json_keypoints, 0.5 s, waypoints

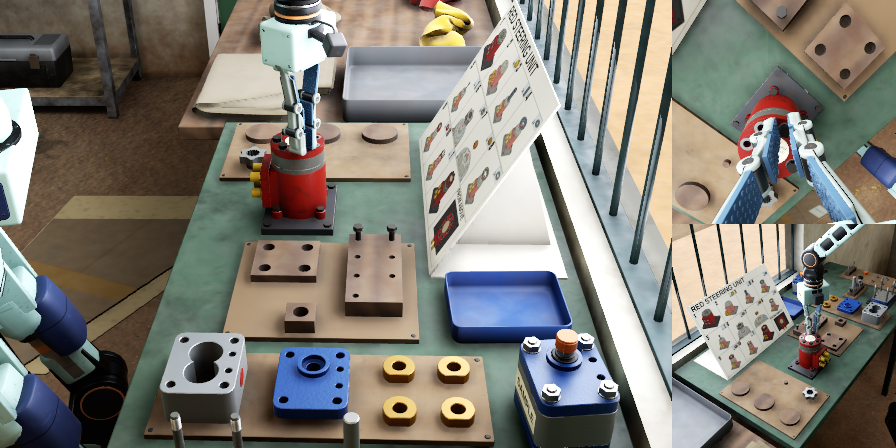R 488 16 969, -1 1 -100, -75 -66 0, 12. Base. Camera 314 -1095 1527, 16 83 -53, 98 -21 -2
{"arm": {"points": [488.9, 15.6, 1088.5, 499.9, 26.8, 968.5, 475.8, 5.5, 968.6]}, "base": [0.0, 0.0, 0.000]}

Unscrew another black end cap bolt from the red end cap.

{"arm": {"points": [490.6, 22.0, 1088.7, 485.6, 35.6, 968.7, 495.3, 9.2, 968.6]}, "base": [0.5, -0.7, 0.000]}
